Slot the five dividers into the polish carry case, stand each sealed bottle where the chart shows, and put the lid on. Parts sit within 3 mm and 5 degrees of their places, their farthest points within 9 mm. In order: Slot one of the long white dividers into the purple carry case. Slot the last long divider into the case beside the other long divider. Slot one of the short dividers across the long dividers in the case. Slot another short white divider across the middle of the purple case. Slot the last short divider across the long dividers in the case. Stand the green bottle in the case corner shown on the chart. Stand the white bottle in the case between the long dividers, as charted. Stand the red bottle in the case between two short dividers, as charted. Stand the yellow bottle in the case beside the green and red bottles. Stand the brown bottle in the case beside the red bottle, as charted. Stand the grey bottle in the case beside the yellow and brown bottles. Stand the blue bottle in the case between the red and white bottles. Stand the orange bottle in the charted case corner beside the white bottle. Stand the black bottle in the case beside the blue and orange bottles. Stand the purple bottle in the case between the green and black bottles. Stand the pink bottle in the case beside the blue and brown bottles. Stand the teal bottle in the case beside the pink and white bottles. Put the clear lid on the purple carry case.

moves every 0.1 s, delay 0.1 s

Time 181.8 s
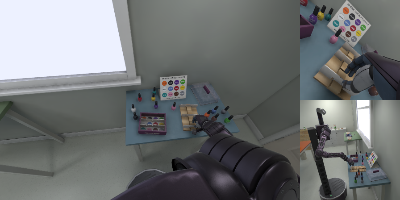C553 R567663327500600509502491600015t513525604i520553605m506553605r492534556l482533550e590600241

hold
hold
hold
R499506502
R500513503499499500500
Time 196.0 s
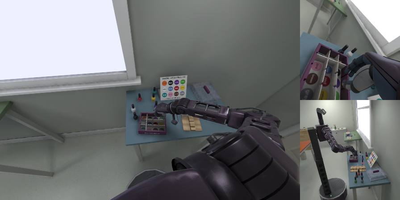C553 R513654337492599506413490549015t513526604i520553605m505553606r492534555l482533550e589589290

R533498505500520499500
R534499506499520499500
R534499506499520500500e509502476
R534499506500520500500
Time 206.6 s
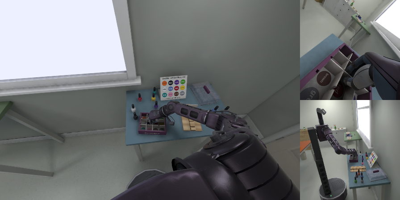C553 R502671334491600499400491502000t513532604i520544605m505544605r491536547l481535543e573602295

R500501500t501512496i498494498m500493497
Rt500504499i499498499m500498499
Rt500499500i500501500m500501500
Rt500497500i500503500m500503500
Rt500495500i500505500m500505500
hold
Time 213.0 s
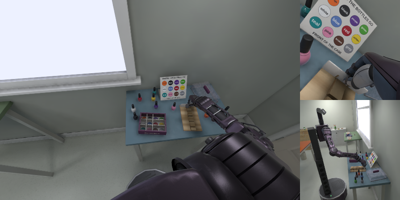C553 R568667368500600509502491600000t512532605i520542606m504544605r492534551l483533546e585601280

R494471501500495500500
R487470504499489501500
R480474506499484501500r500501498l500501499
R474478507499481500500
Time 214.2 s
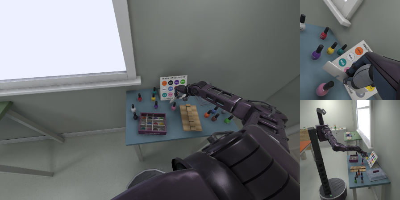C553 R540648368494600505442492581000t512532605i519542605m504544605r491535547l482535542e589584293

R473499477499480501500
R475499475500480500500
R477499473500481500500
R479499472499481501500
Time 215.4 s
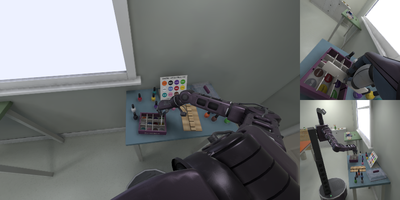C553 R514650336491600497401491513000t512532605i519542606m504544605r491535547l482535542e587588293

R495515494
R498509498
hold
R499500499
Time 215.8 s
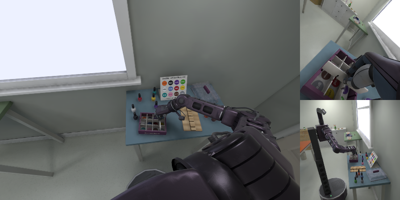C553 R512656332491600496400491505000t512532605i519542606m504544605r491535547l482535542e584593293

hold
hold
R499502500500502499500
R498504500500503499500
R498505500500504498500
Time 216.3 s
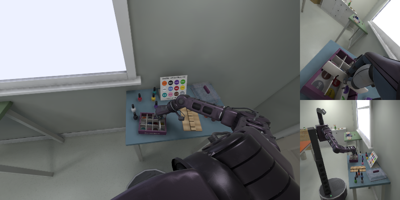C553 R512657332492600496401492506000t512532605i519542606m504544605r491535547l482535542e584593293

R498504500500504498500
R498502500
hold
R499500500500501500500
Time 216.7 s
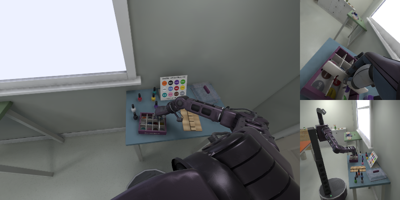C553 R512659333493600496401494510000t512532605i519542606m504544605r491535547l482535542e583594293

hold
hold
R500503500
R500506500
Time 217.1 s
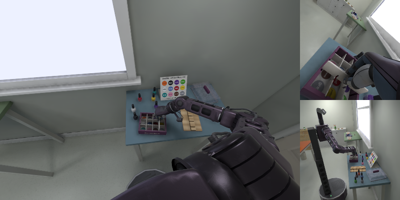C553 R512659333493600496401494511000t512532605i519543606m504544605r491535547l482535542e583594292

R499506500502500500500
R499504500503500500500
R499503499504500500500
R499503499
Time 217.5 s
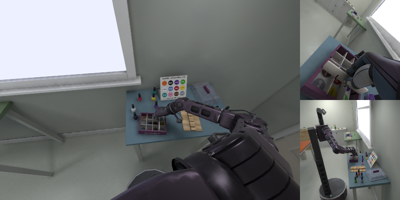C553 R512661333493600498401493511000t512532605i519543606m504544605r491535547l482535542e583595292

hold
hold
hold
R499505500
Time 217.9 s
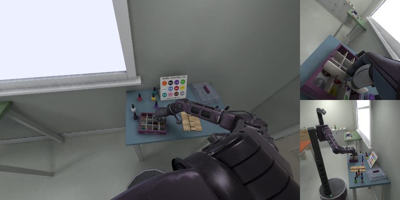C553 R512662333493600500401493511000t512532605i519543606m504544605r491535547l482535542e583595291

R499511500
R499514500
R500514500
R500513500
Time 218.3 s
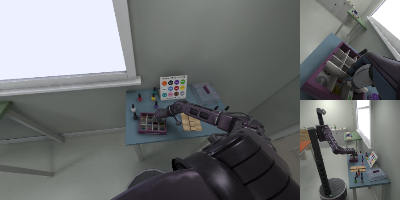C553 R512666333493600500401493511000t512532605i519543606m504544605r491535547l482535542e581597291

R499511500
R499508500
R499506500
hold
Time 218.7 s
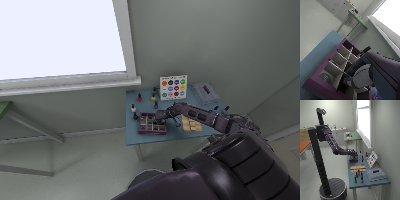C553 R512670333493600500401493511000t512532605i519543606m504544605r491535547l482535542e579600290

hold
Rt502516494i500496498m500495497r500501500
Rt501505498i500498499m500498499r500501500
Rt500499500i500501500m500501500r500499500
Rt500497500i499504501m500503500r500499500
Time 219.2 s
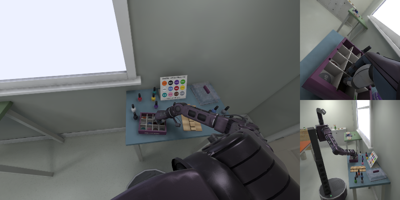C553 R512671333493600500401493511000t512531605i520543606m505544605r491536547l482535542e579600290

Rt500496500i499506501m500505500
Rt500494499i500512500m500508500r500499503l500499503
Rt500496499i500513498m500505500l501497503
Rt500499500i501507499r500499506l500499504
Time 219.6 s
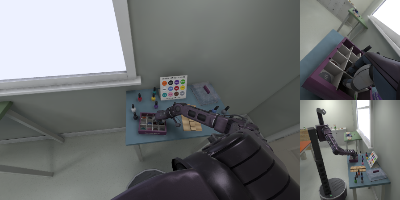C553 R512671333493600500401493511006t512528605i518545606m505548605r491535547l482535542e579600290

R499499499m501502500l501498503
R499493499i501499500
R500485500r500500502l501499502
R502475502500501499500r500500502
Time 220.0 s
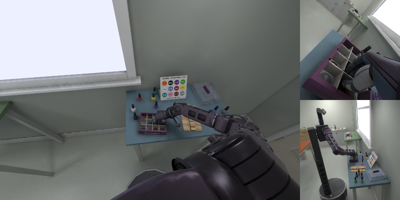C553 R512671333493600500401493511016t512525605i519554606m505553605r491534553l482533547e580600290

R505469505500503500500t501495500i500504500m500504500l500500501
R513470512500509500500l500500501
R521476519500516500500r500500501
R527484523499519499500
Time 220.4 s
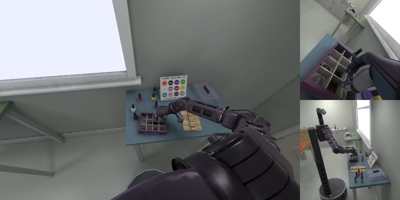C553 R515659336493600501402493517021t513522605i520556605m506556605r492533555l482532549e585593291

R530490523499520500500l500501501
R531495521499520500500
R532498520500520499500
R534499518500520499500
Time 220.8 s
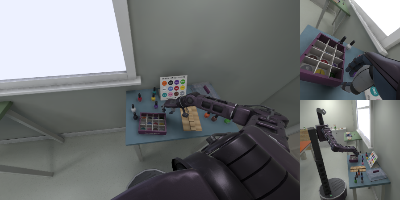C553 R527654345494600501410494543024t513521605i520557605m506557605r492533555l482533550e590585291

R535499516500520499500
R536499514499520499500
R536499512499520499500
R537499509500520499500
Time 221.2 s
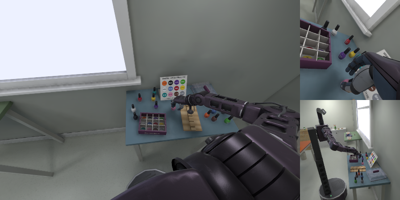C553 R541654352495600502426495567024t513521605i520557605m506557605r492533556l482533550e594579289

R537499507500520499500
R537499504499520500500
R538499502499520500500
R538499500499520499500
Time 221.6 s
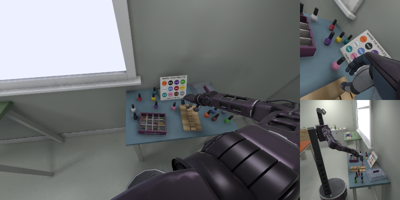C553 R557654356496600502448496585024t513521605i520557605m506557605r492533556l482533550e598573287

R538499498499520499500
R538499496500520499500
R538499495500520499500
R537499493499520499500
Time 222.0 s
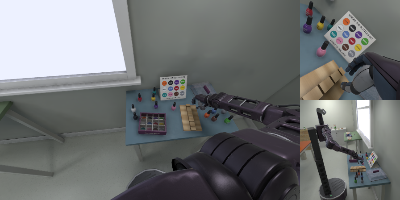C553 R571653356497600502471497596024t513521605i520557605m506557605r492533556l482533550e601573280

R538499492499520499500
R538499490499520499500
R537499489499520499500
R536499489500520499500
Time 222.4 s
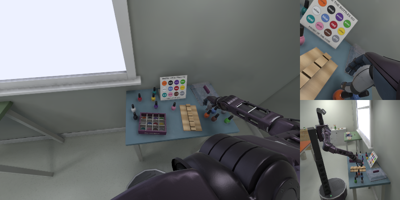C553 R589653352498600501502499600024t513521605i520557605m506557605r492533556l482533550e602577271

R535500489500520499500
R535500488499520499500
R536499487499520499500
R536499486499520499500
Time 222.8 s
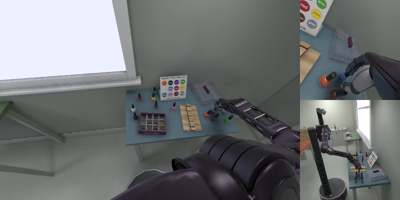C553 R603653349499600501527499596024t513521605i520557605m506557605r492533556l482533550e602582263

R535499486499519499500
R534499487499517499500
R531499488500513499500
R523501491500508499500
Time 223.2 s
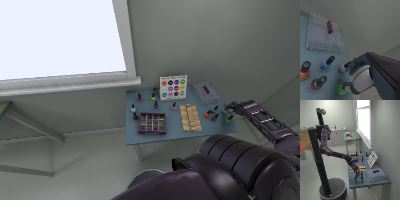C553 R620652342500600500555500584024t513521605i520557605m506557605r492533556l482533550e601584260

R515504494
R507503497
hold
hold
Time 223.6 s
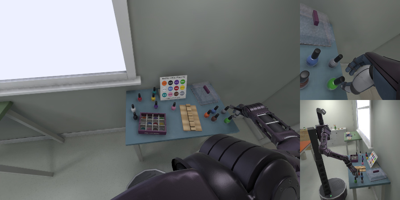C553 R627654339500600500561500579024t513521605i520557605m506557605r492533556l482533550e601584259

hold
hold
R498500500
R497500501
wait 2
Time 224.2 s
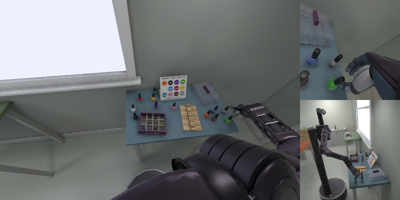C553 R627654340500600500561500580024t513521605i520557605m506557605r492533556l482533550e601584259

hold
R499503500
R499508500
R499513500
R499515500t500501500i500499500
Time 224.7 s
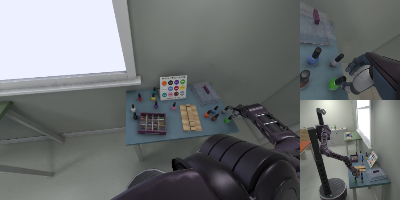C553 R627656340500600500561500580024t513521605i520557605m506557605r492533556l482533550e600585260

R499513500t500506499i500498500m500498500r500500499l500500499
R498510500t500503500i500497500m500497500r500501500l501500500
R498506499t500505499i500499500m500498499
Rt500499500m499500500
